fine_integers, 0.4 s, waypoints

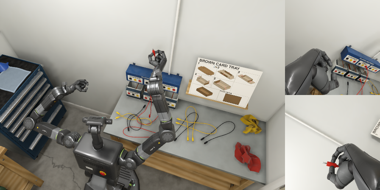R 489 -212 802, 64 74 19, 76 -65 0, 1, tips 17 35 107, 21 56 107, 6 45 62, -10 43 56, -22 42 51. L 429 261 372, 31 -85 -42, -94 -34 0, 10, tips 17 -29 107, 18 -65 108, 6 -43 74, -10 -40 66, -21 -39 60. Base. Camera -362 -449 1602, 56 20 -81, 32 -95 -1
48911,-21248,80201,-15180,-6962,-18411,100,1729,3475,10665,2071,5635,10744,648,4514,6246,-990,4291,5574,-2183,4169,5066,42871,26105,37217,18280,-12775,11637,959,1718,-2930,10657,1751,-6452,10787,623,-4325,7420,-974,-4008,6580,-2128,-3888,5971,0,0,0

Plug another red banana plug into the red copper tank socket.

50234,-28194,75201,-17213,-8456,-16413,0,1752,4201,10341,2053,4746,10189,650,4445,6337,-1002,4316,5560,-2146,4170,5062,42843,26126,37221,18464,-12733,11624,1046,1705,-2895,10660,1725,-6540,10729,617,-4351,7286,-989,-4007,6515,-2084,-3921,5910,-4,15,0
